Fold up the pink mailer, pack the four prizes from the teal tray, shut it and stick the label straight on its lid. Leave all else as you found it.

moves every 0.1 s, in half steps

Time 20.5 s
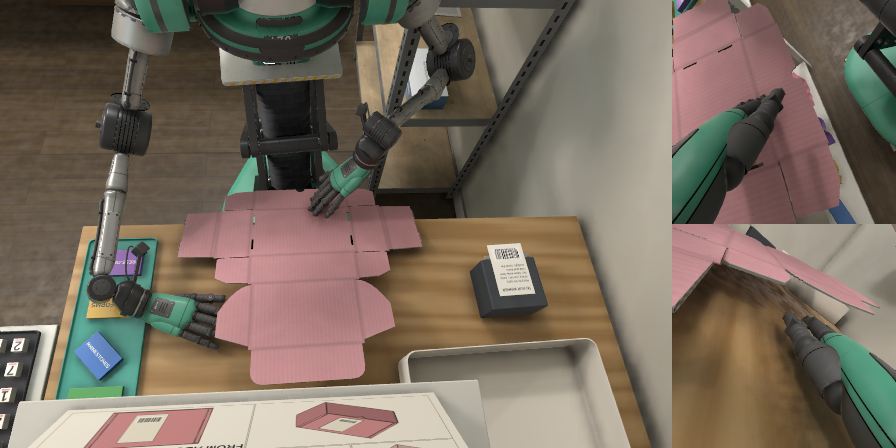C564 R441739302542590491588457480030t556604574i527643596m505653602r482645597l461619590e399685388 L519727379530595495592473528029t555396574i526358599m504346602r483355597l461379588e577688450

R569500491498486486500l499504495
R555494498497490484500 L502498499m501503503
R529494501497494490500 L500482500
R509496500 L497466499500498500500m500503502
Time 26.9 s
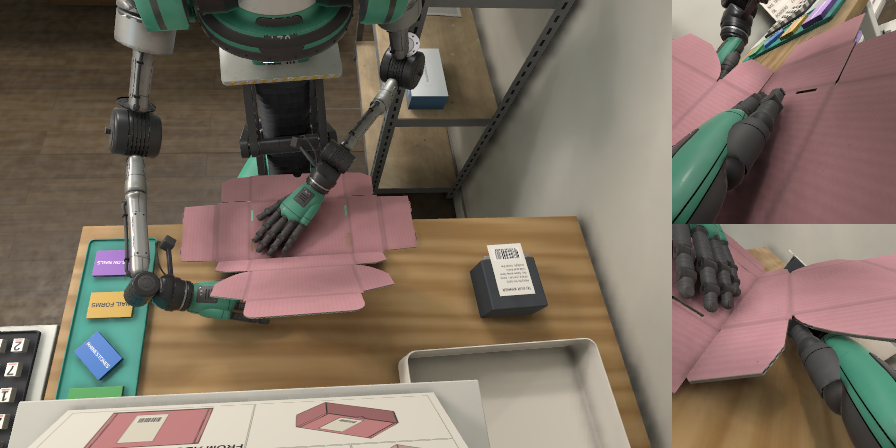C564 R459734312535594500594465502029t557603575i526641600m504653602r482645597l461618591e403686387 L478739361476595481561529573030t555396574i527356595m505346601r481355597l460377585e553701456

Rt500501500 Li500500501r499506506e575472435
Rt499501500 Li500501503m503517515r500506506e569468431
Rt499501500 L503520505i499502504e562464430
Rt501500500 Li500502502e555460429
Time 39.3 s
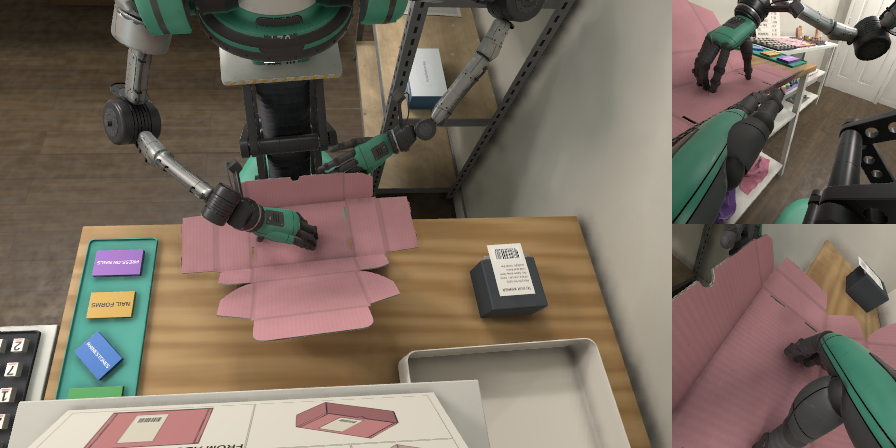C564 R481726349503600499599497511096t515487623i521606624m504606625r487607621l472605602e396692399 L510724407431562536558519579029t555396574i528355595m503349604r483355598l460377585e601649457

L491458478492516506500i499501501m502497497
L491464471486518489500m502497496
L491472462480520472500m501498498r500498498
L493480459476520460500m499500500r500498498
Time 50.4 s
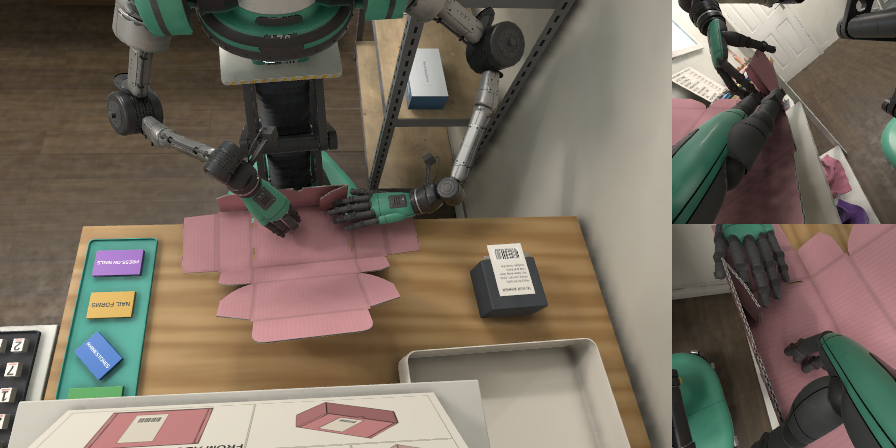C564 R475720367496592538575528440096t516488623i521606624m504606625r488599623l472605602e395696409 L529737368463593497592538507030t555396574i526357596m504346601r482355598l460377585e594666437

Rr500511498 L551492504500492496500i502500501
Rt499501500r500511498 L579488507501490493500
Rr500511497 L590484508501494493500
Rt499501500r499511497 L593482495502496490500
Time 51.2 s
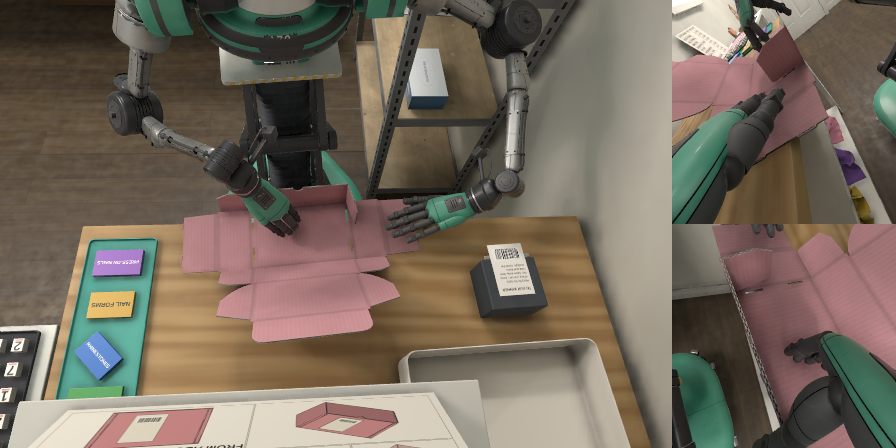C564 R475720367496592538575528440096t515490623i521606624m504607625r488612620l472605602e395696409 L564731359480598495595521521030t555396574i527357597m504346601r482355598l460377585e599656440

Rr498501500 L535494412503490492500
Rt500502501r498500500 L517498401500492496500
Rm497511498r498499501 L510500397499494498500
Rr498498501 L506498397501496497500
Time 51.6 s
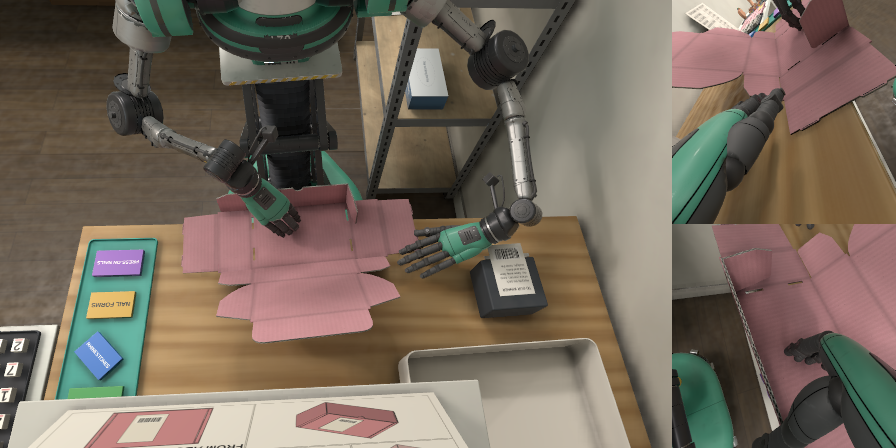C564 R475720367496592538575528440096t516491623i521606624m503608625r488611620l472605602e395696409 L569730338482598495595518527030t555396574i527357597m504346601r482355598l460377585e592663424

Rr498497501 L496496400503496492500
Rt499501500m498510499 L472498423502498495500e453496425
Rm498509499r498496501 L439508456497504504500e468504462
Rr498496502 L435514498495508509500
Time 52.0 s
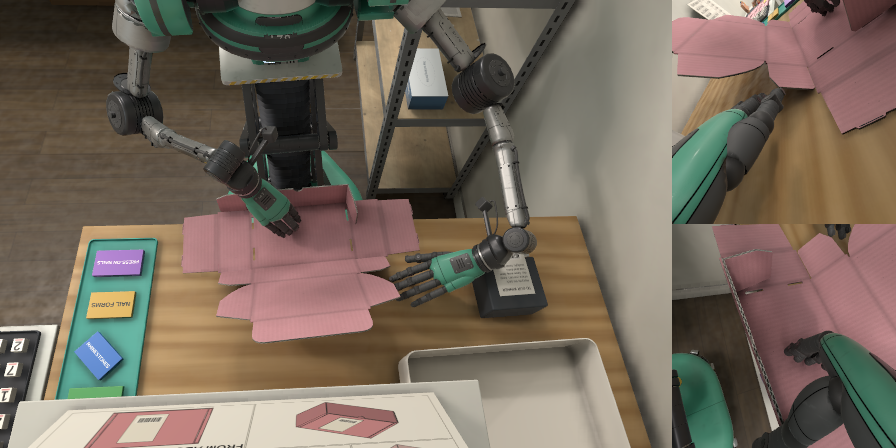C564 R475720366496592538576528441096t516491623i521606624m503607625r488610620l472605602e395696409 L560730326482598495595518526030t555396574i527357597m504346601r482355598l460377585e582664408

Rr498495502 L459514535496510511500
L482504551496510511500
Rr498494502 L482494551498512510500i501499499
Rm499509499r498494502 L472490549498512510500
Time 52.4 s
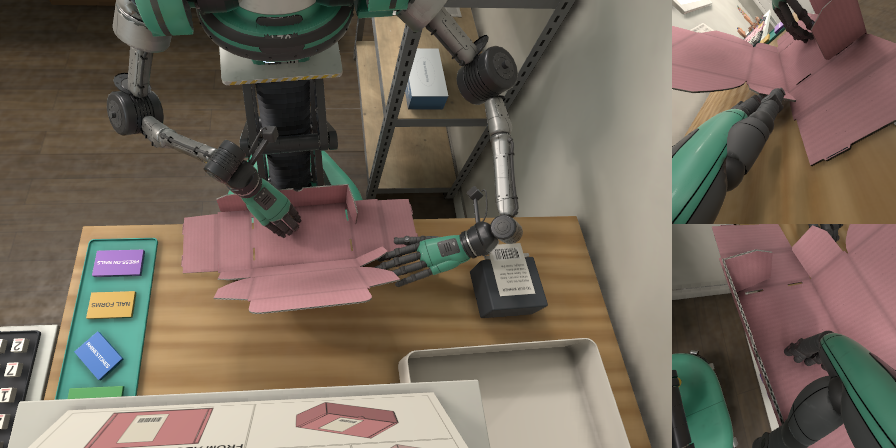C564 R475720366496592538576528441096t515491623i521606624m503607625r488610621l472605602e395696409 L554730336475597495595526518030t555396574i526356597m504346601r482355598l460377585e586666417

Rt500501500r499493502 L463490547499508512500i502499498
L452496543499502512500
Rr498492502 L441504539497496512500e517500541
L435512531497494512500i502500499
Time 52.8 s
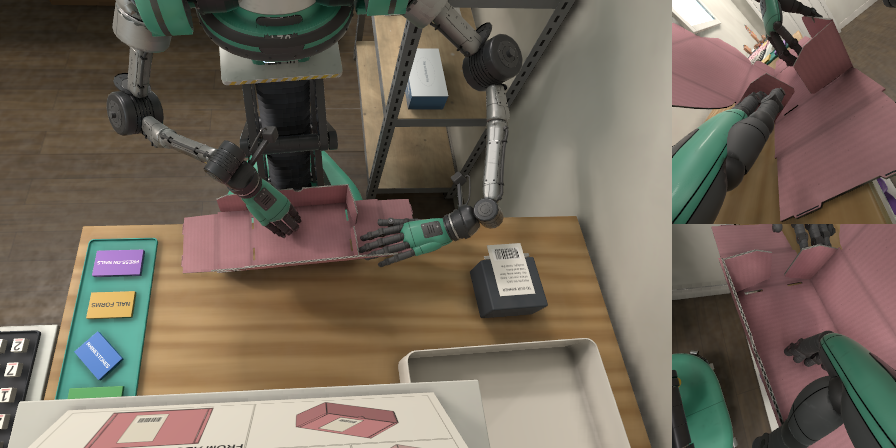C564 R475720366496592538576528441096t516492623i521606624m504606625r488608621l472605602e395696409 L543729346467594493592534518030t555396574i527356595m502347602r482355598l460377585e590667426

Rr498493502 L434520521498494510500i500501501m503500500
Rr499493502 L438524510501496506500
L444524505500498504500i499500501
Rm499510498 L450526502
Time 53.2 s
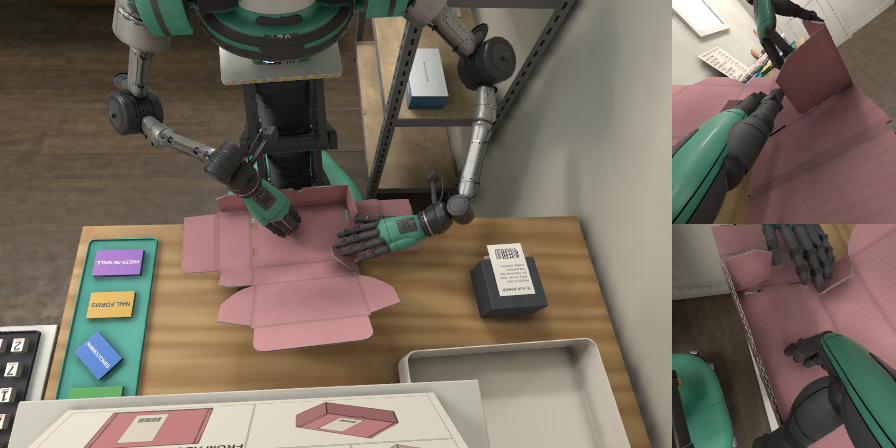C564 R475720366496592538576527441096t516491623i521606624m504606625r487607621l472605602e395696409 L530734348462592491590539520029t554396574i527356596m505347602r482355598l460377585e589670429

L453526503500498500500t499500500m499500500
L461520503500498500500t500500501
L481510502
L511506504501502497500t503501501
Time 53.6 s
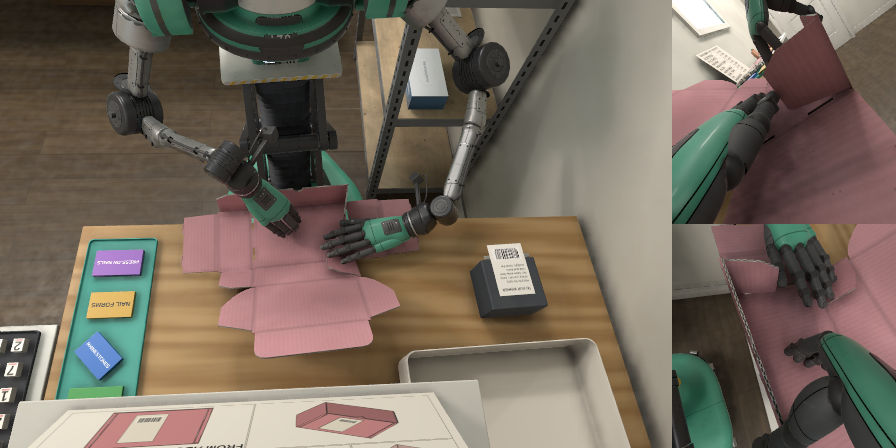C564 R475721366496592538576527440096t516491623i521606624m504607625r488607621l472605602e395696409 L524736349462592491589539521027t550394574i527357597m504347602r482355598l460377584e587673429

Rt499501500r498494503 L541504507501504493500t507502500
L560502504499506494500t507502500l500501501e514482502
L563498496500510496500
Rm499506499 L563496492501510497500t508503500
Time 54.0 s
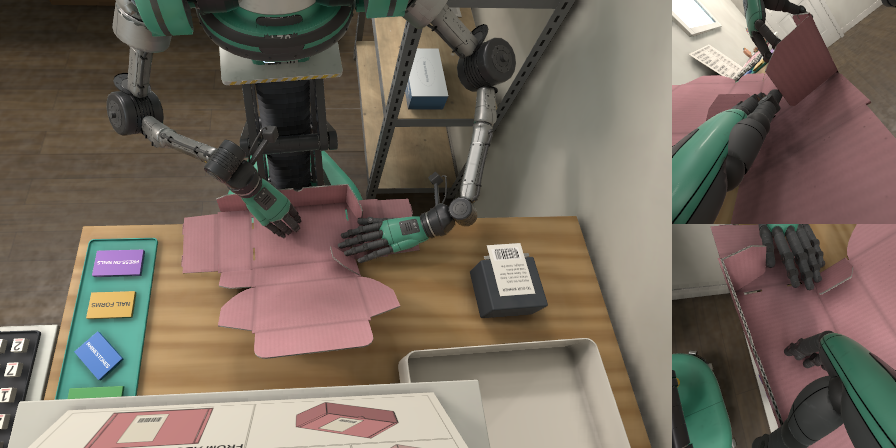C564 R476720366496593537575527440096t516492623i521606624m504611624r488606622l472605602e395696409 L536736349464593494592536517029t554395574i527357597m504347602r483355597l460378585e589670429

R495520504m499504499 L563492492499506498500t505502500
Rm499503500r498495501 L563492496t501501500
Rm499502500 L560492500500502500500t499500500
Rm499501500 L545492501
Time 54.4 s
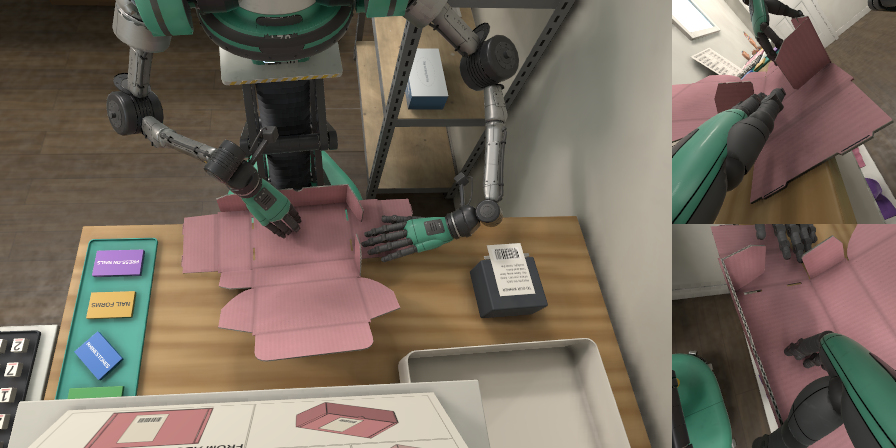C564 R476720366496593537576527440096t516491623i521606624m504611624r488606622l472605602e395696409 L549734349464593494592536515030t556396574i527357597m504347602r482355598l460378586e590669428

Rm499500500 L522496500
Rm499499501r498496501
Rm500498501 L499502498
hold
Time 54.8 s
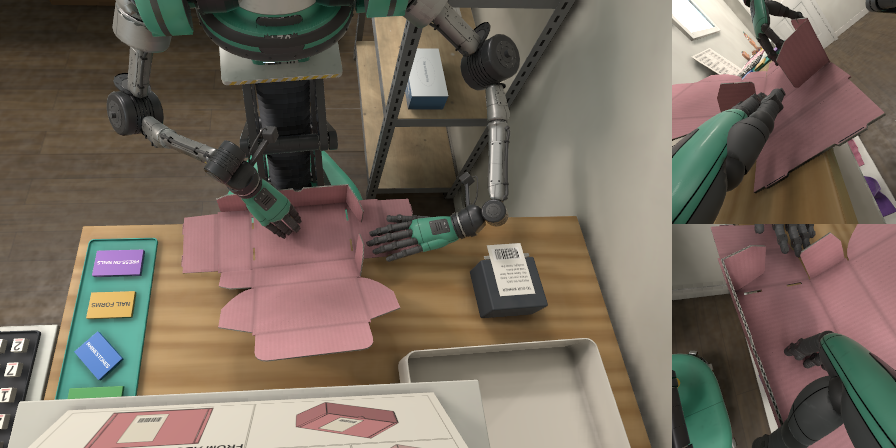C564 R476721366496593538576527440096t516491623i521606624m504611624r488606622l472605602e395696409 L550734349464593494592536514030t555396574i527357597m504347602r482355598l460378586e590668428

Rm500497501r498497501
Rm499496501
Rm499495502r497497501 L498500501
Rr497498501
Rm499494502
Rt498501500m499493502
Rr497499501
Rm500492502
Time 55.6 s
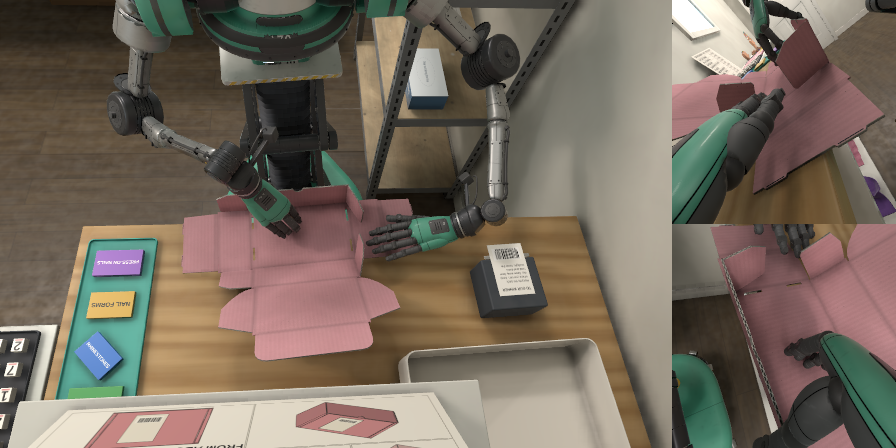C564 R476721366497593538576527440096t515491623i521606624m504610624r488605622l472605602e395696409 L550734349465593494592536515030t555396574i527357597m504347602r482355598l460378586e590668429

Rm500491502
Rt500501501r497500500
hold
Rm500503499
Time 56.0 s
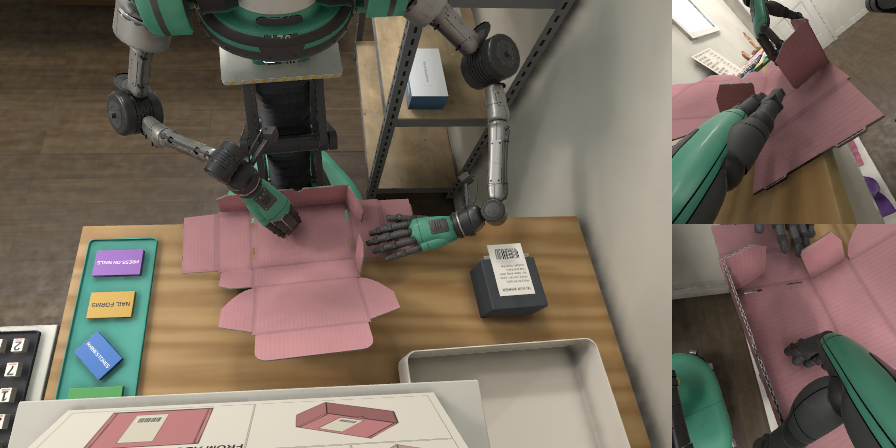C564 R475721366496593538575528440096t515491623i521606624m504602626r488607621l472605602e395696409 L550734349465593494592536515030t555396574i527357597m504347602r482355598l460378586e590668429

Rt500501500m500504499
Rm500505499
hold
Rm500504500
Rr496499502
Rm500504500
Rm500505499
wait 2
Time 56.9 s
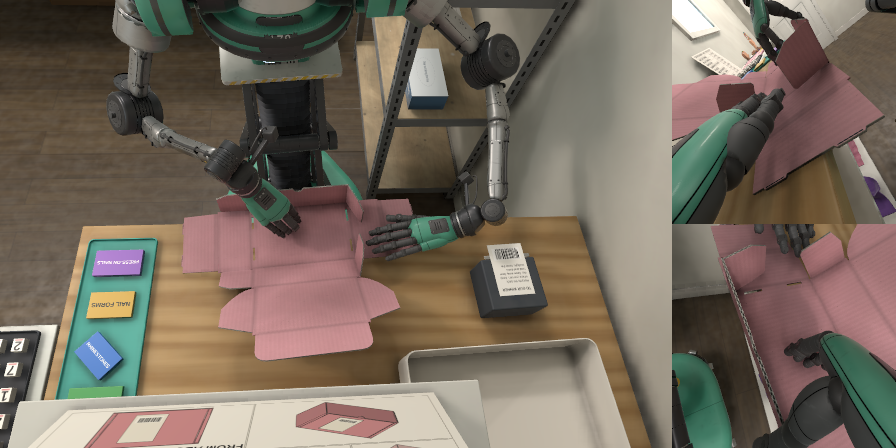C564 R475720366496593537575527440096t515492623i521606624m504609625r488606622l472605602e395696409 L550734349465593494592536515030t555396574i527357597m504347602r482355598l460378586e590668429

Rm500499500
Rm500498500r496500500
Rt500501500
Rm500498500
Rr495500500
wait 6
Rr495500501
hold
hold
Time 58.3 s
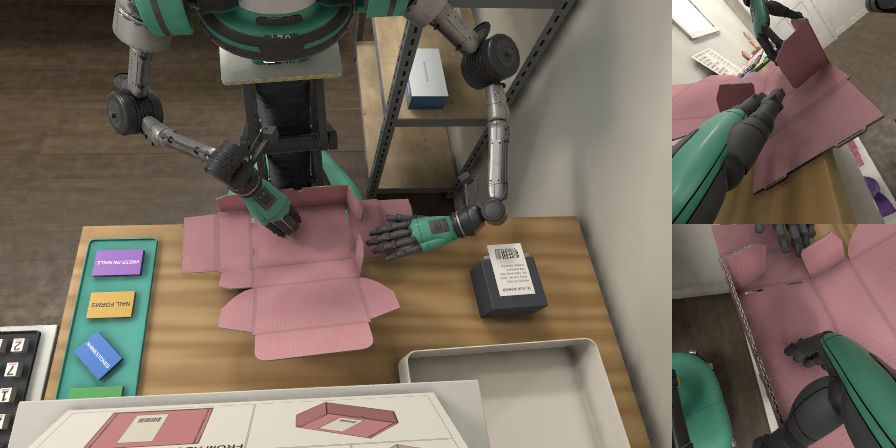C564 R475721366496593538576527440096t516492623i521606624m504606625r488607621l472605602e395696409 L550734350465593494592536515030t555396574i527357597m504347602r482355598l460378586e590668429

R499520507510510506500r495500501 L509498556509486496500e536464556
R500520509512518506500 L518496616516474492500e561424608
R499518512512514506500 L519494642518470491500e558394616
R497520508 L516492639520470490500
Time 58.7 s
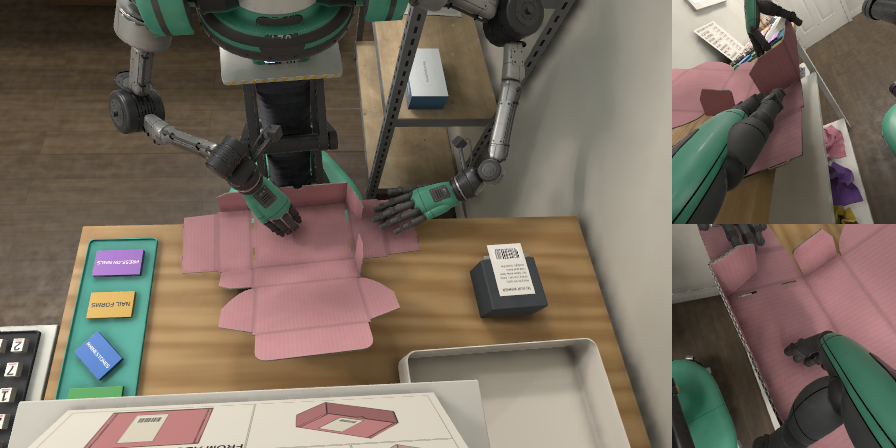C564 R476720367500593538570527434096t516492623i521606624m504606625r487609621l472605602e395697411 L554733374471596498590528535030t555396574i527357597m504347602r482355598l460378586e600654446

L512492636521470492500
L513494629521472492500
Rr495497502 L516518612517476494500
Rr495497502 L520544583513480496500
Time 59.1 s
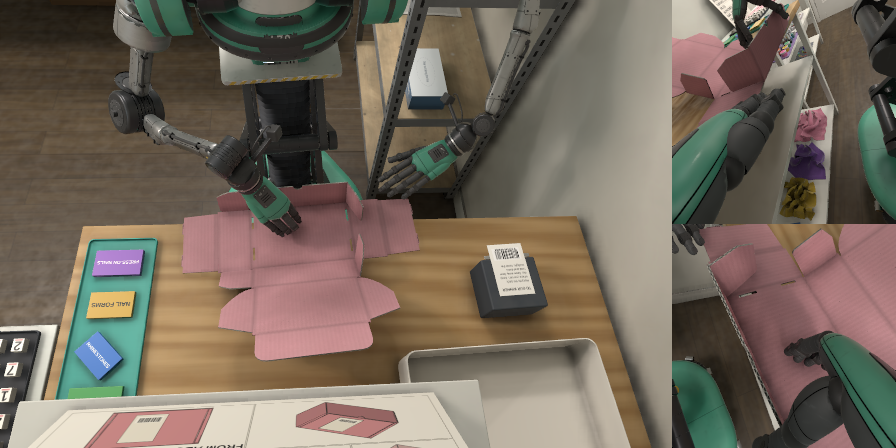C564 R476720367500593538570527434096t516492623i521606624m504606625r488609621l472605602e395697411 L557735400476597506581517556030t555396574i527357597m504347602r482355598l460378586e603628457

L523564538
L525570492504498498500
Rr495496501 L519546456
L514510438
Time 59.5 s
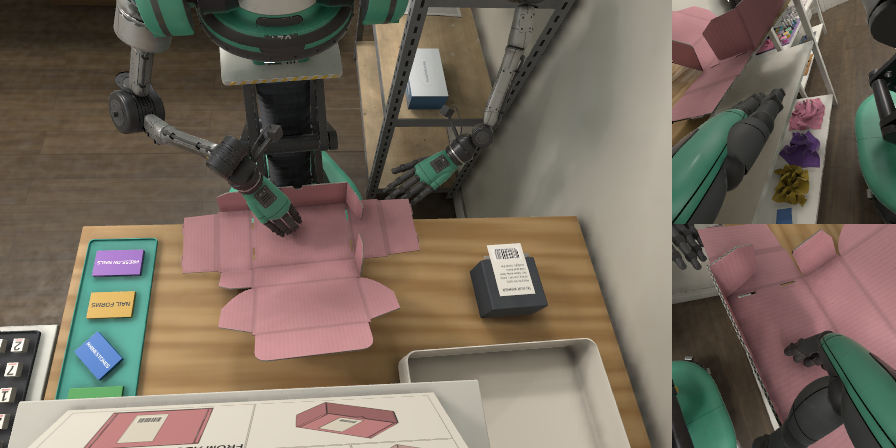C564 R477720367500593538570527434096t516492623i521606624m504606625r488608622l472605602e395697411 L562746397477597507580515558030t555396574i527357597m504347602r482355598l460378586e603637456

L515466448499504498500
L516434468496508500500
Rr495496502 L507422477488512503500
L492424475484516508500
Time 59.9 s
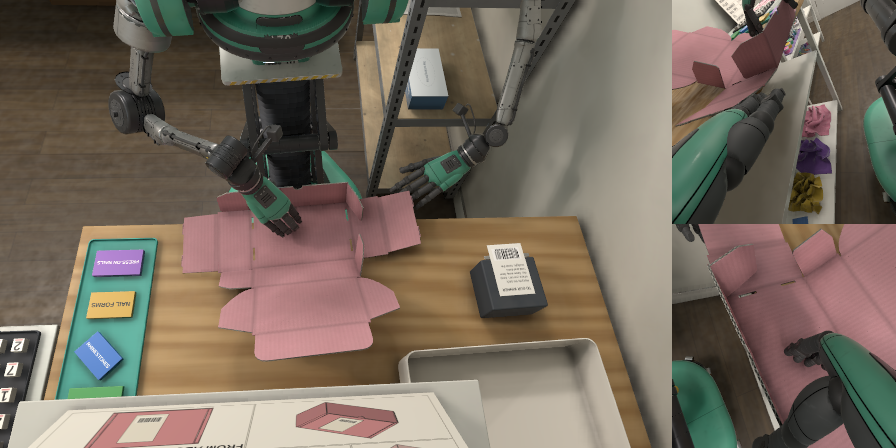C564 R476720367500593538570527434096t516492623i521606624m504606625r487608621l472605602e395697411 L564733391476597503584519551029t555396574i527357597m505347603r482355598l460378586e603633456

L480428468484520508500
L468432462484520508500
Rr495495502 L456436455484520508500m500498498
L447442450486520507500m500497497
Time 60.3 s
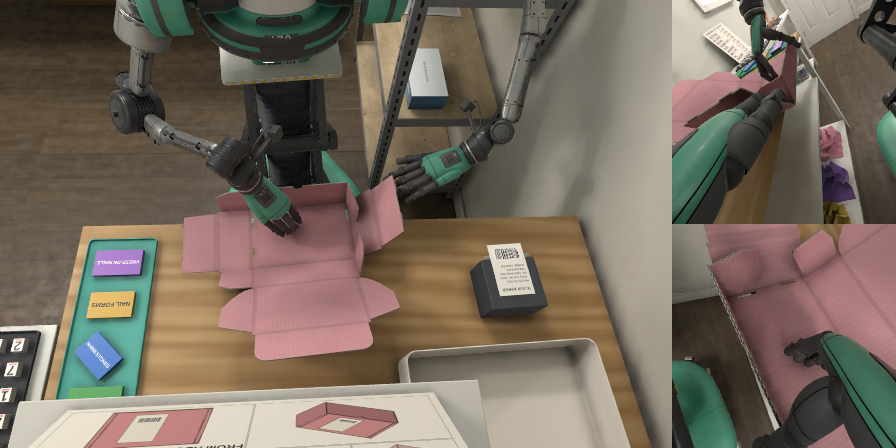C564 R476720367500593538570527434096t516492623i521606624m504606625r487608621l472605602e395697411 L556718382471595495589529535029t555396574i527357597m504348604r482355598l460378586e603631456

L437450448487518506500m500497496
L436460451487516506500m500497496
L458476469491510504500
Rr495494502
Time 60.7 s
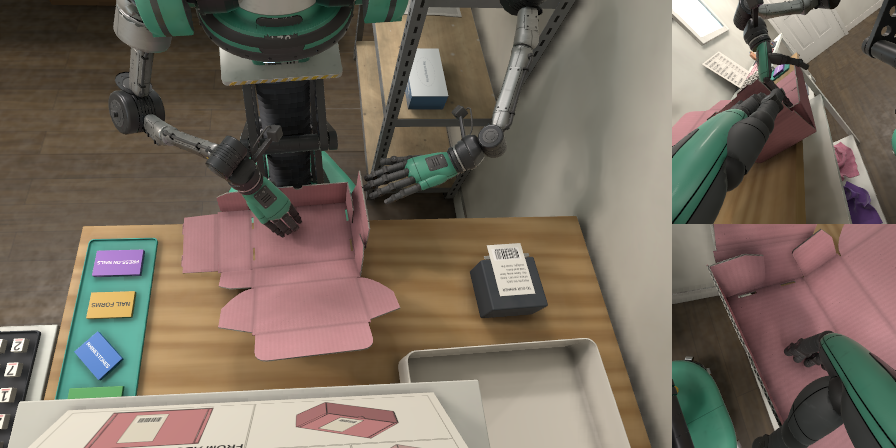C564 R477720367500593538570527434096t516492623i521606624m504606625r488608621l472605602e395697411 L545711374467594491591534523030t555396574i527357597m504346601r482355598l460378586e603639453

hold
hold
hold
Lm500499500
Lm500501501
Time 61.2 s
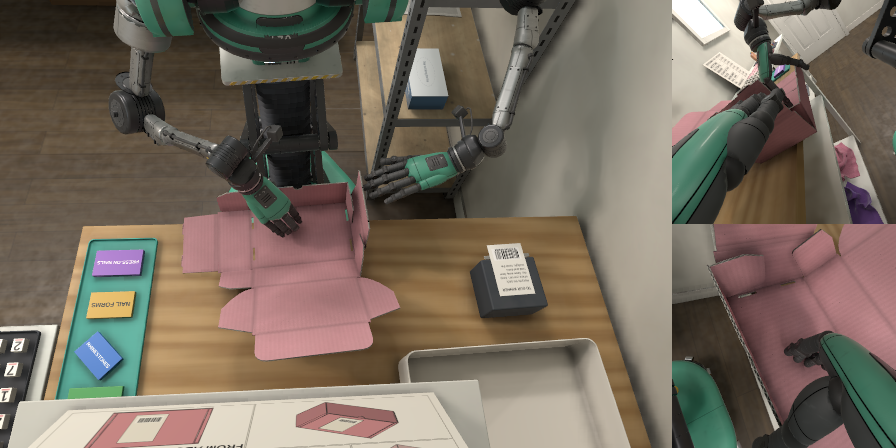C564 R477720367500593538570527434096t516492623i521606624m504606625r487607621l472605602e395697411 L545711374467594491591534524030t555396574i527357597m504345601r482355598l460378586e603639453

Lt509506503i499504504m500503503
Lt522529518i498510510m500513511r501505505l501500501
Lt516559537i496524521m500523517r502514512l503505506
Rr496494502 Lt485583545i496532522m500533517r504522517l508511512
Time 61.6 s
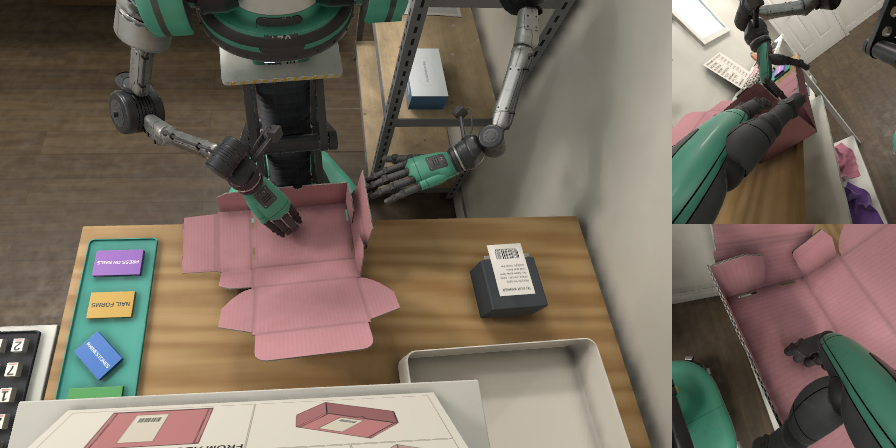C564 R477720367500593538570527434096t516492623i521606624m504606625r487607621l472605602e395697411 L545711374467594491591535524044t576422591i524367608m504359612r483361603l461378587e603638453

Lt446587533i497525515m500528512r504523515l509513512
Lt449560514i498515507m500517506r503524512l508513510
Rr496493502 Lt464529501i499503501m500514503
Lt484513497m500512502l502503502
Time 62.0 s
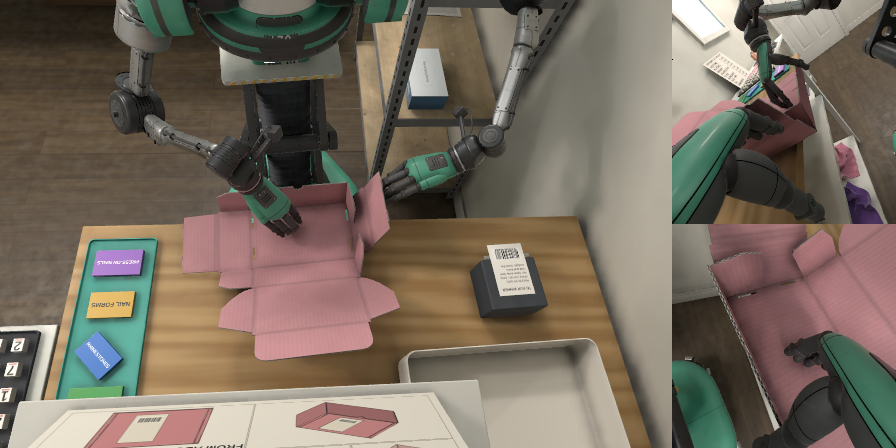C564 R477721367500593538570527434096t516492623i521606624m504606625r488607621l472605602e395697411 L545711374467594491591534524096t524506625i521397625m504389625r487390621l471396602e603638453

Lt491506498m500510501r500503501
Lt496504499m500505501
hold
Lm500499500
Rr496493503
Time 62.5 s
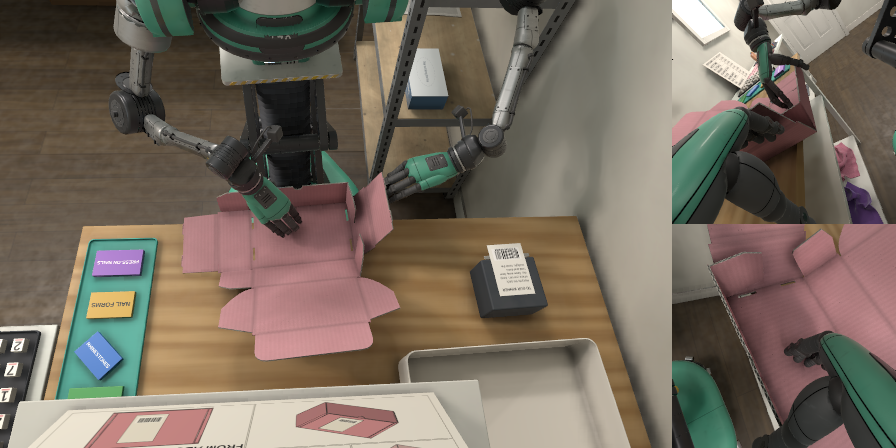C564 R477720367500593538570527434096t516491623i521606624m504606625r488607621l472605602e395697411 L545711374467594491591534524096t515512623i521397625m504397626r487393622l472398603e603638453

Lm500497500
Lm500497500
Lm500497500
Lm500497499
hold
Lm500498499
Lm500498499
Rt499501500r495492503
Lm500498500
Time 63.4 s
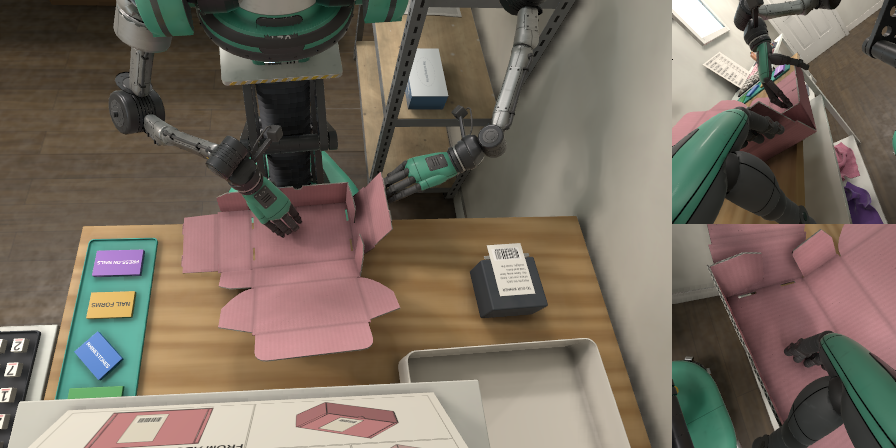C564 R477720367500593538570527434096t516492623i521606624m504606625r487607622l472605602e395697411 L545711374467594491591534524096t515512623i521397625m504394625r487393622l472397603e603639453

hold
R494520505
Rr496493502
hold
hold
hold
hold
Lm499500500
Rr496492502
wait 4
Lm501500500
Le499508503
hold
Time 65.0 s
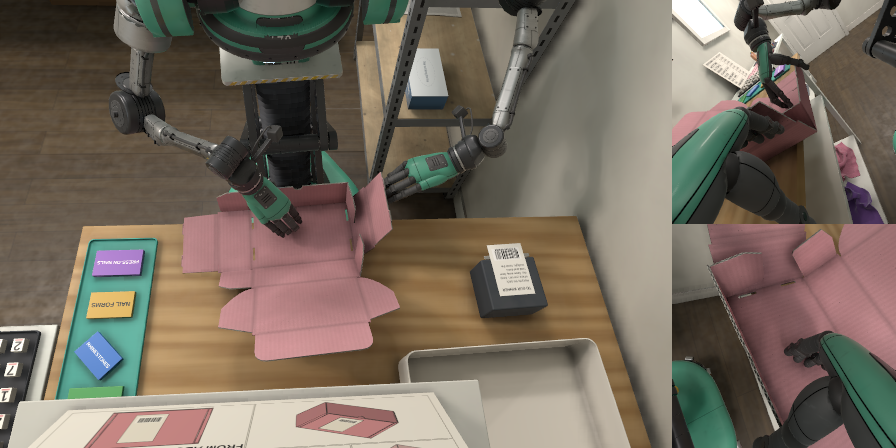C564 R477720367500593538570527434096t515492622i521606624m504606625r487607621l472605602e395697411 L545711374467594491591534524096t515512623i521397625m504394625r487393622l472397603e603639453

L499502498e498514505
Le496524511
Le495528513
Le494532514
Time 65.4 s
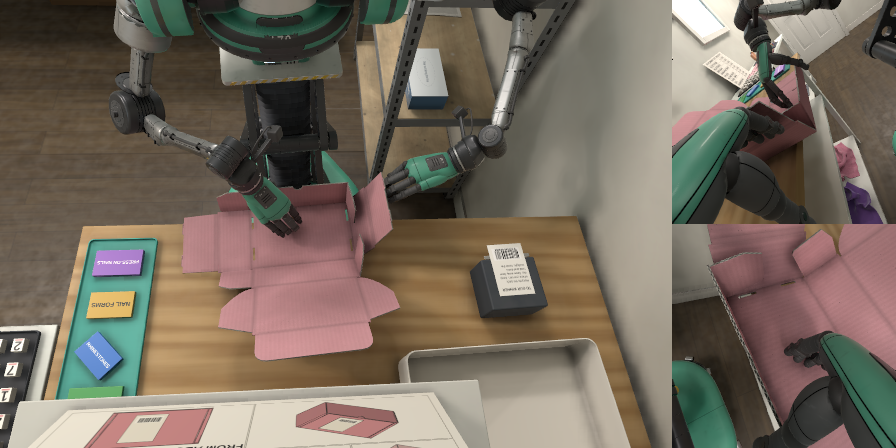C564 R477720367500593538570527434096t515492622i521606624m504606625r487607621l472605602e395697411 L545711374467594491591534523096t515512623i521397625m504394625r487393622l472397603e602643455

Le489546519
Le483562524
R494520505510500506500 L500500500e476572523
L500500500e468576522
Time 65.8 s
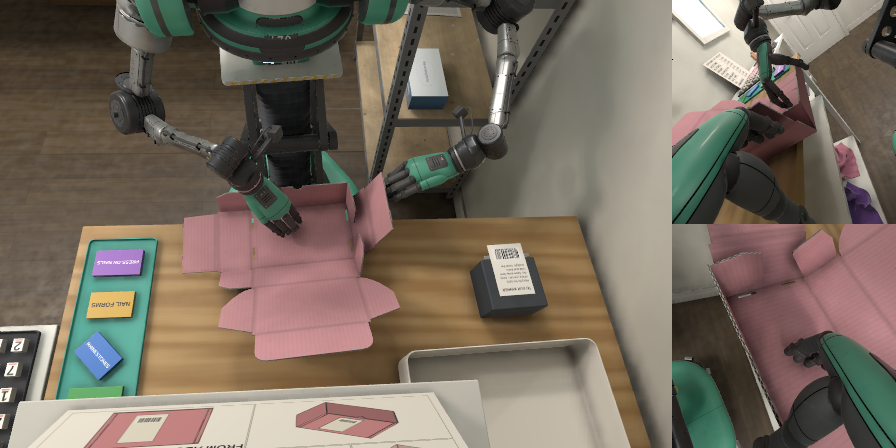C564 R477721367499593537570527434096t515492622i521606624m504606625r487607621l472605602e395697411 L545711374467594491591535523096t515512623i521397625m504394625r487393622l472397603e599656460

Rt500501501 Lm500500499e462578518
L499502498502500499500e457580512
Le450580506
L499500498e445578502
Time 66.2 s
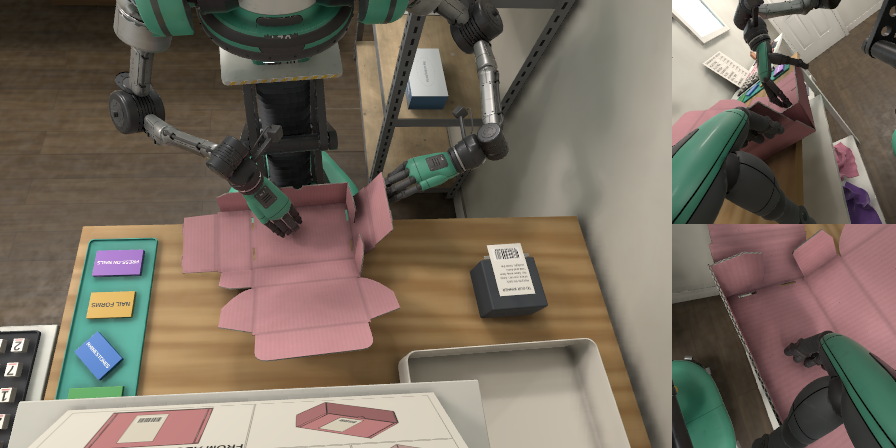C564 R477721367499593537570527434096t516491623i521606624m504606625r487607621l472605602e395697411 L545711374467594491591534523096t515512623i521397625m504394625r487393622l472397603e589673463

L499500498m499499500e441574497
Le436570491
L499500498e430566485
Rr496492503 Le427562477
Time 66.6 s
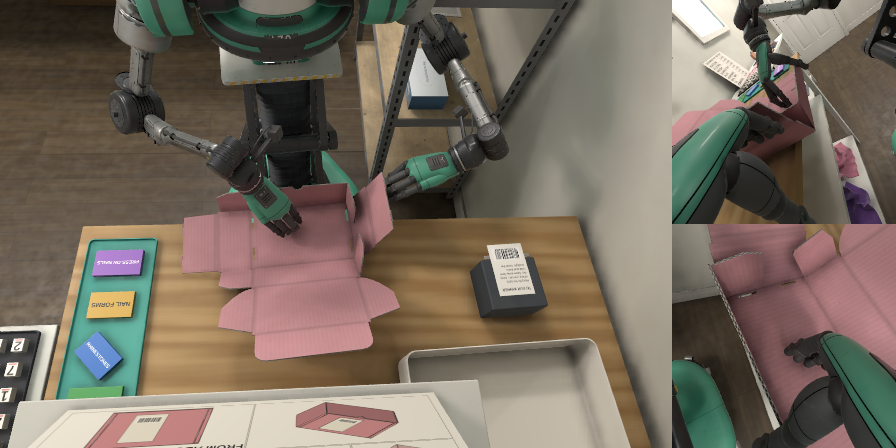C564 R477721367499593537570527434096t516491623i521606624m504606625r487607621l472605602e395697411 L545711374467594491591534523096t515512623i521397625m503394625r487393622l472397603e575689461

Lm500500501e424556472
L499500498502500499500m501500501e424548468
Le448528476
Rt499501500 L499502498
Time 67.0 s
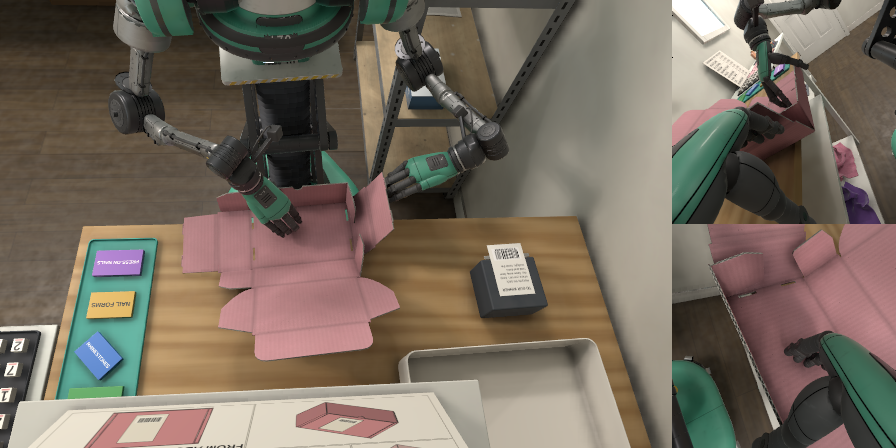C564 R477720367499593537570527434096t516491623i521606624m504606625r488607622l472605602e395697411 L545711374467594491591534524096t515512623i521397625m504394626r487393622l472397603e561698455

hold
hold
hold
Lm500499499
Rr496492502
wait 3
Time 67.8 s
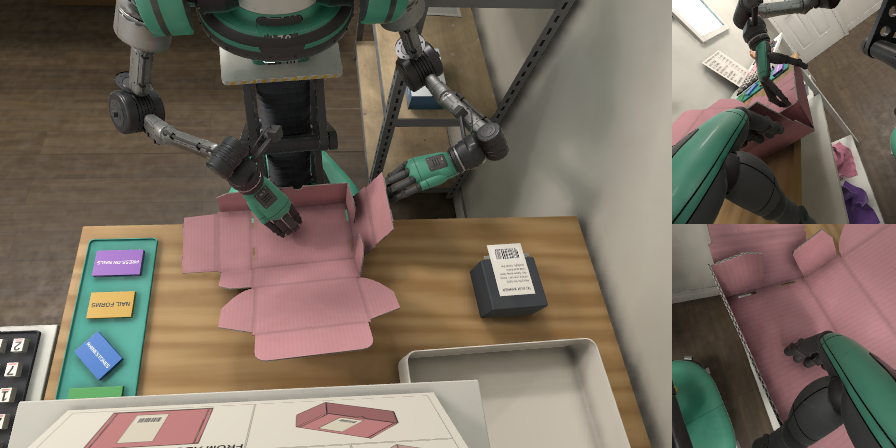C564 R477721367499593537570527434096t515491623i521606624m504606625r488607621l472605602e395697411 L545711374467594491591534523096t515512623i521397625m504393625r487393622l472397603e561698455

hold
hold
Re521514512
Re539524526
Re547524533
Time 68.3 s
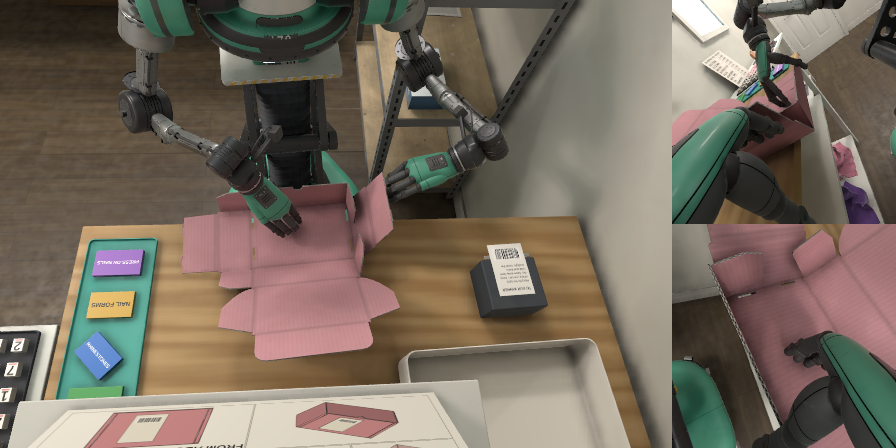C564 R477721367500593537570527434096t515491623i521606624m504606625r488607621l472605602e398699414 L545711374467594491591534523096t515512623i521397625m504393625r487393622l472397603e561699455

Re542518527
hold
hold
Lm500500501
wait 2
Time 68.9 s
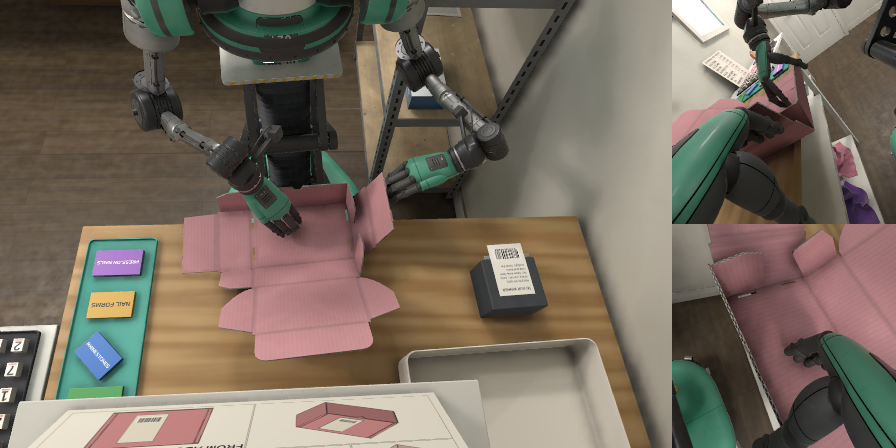C564 R477721367499593537570527434096t515491623i521606624m504606625r488607621l472605602e403701417 L545711374467594491591534523096t515512623i521397625m504393626r487393622l472397603e561698455

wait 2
Lm500500499
Rt500502501
Rr495492503
Rt500502500
R491520504512492506500t500502500 L492492497499500503500t500495501i500505500m500506500r500506500l500505503
R488520497512474506500 L477476493499500507500t500489501i500510500m500511500r500511500l500509505e512494506
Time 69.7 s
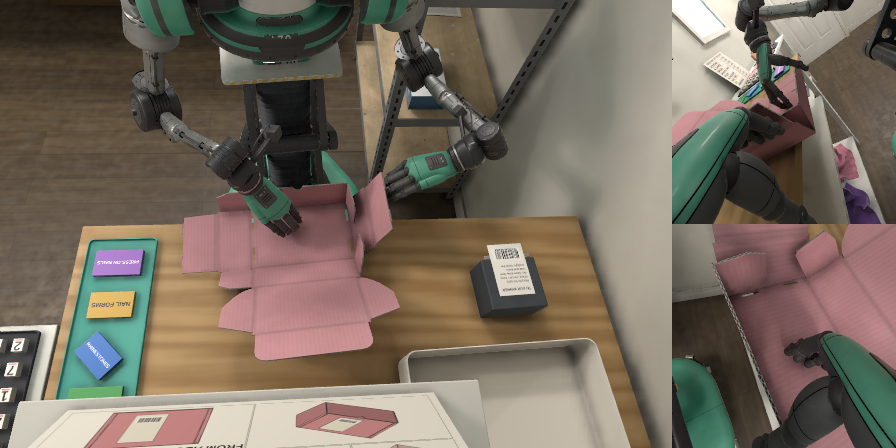C564 R476720367498593537574527438096t517492623i521606624m504606625r487606622l472605602e403701417 L544710374466593491591536523095t515509624i521401626m504398625r487397622l472400604e560699455

R485520496512472506500r496492503 L469466491498498510500t500492501i500509500m500512500r500512500e522488509
R488520499512484506500 L467464491498498510500t500494500i500505498m500505500r500505500l500504502e522488509
Rt498500500r497495502 L464466491498500510500t500495500m500504500r500505500l500502501e514494502
Rr497496501 L462470490500500509500t500494501i501500500r500503500
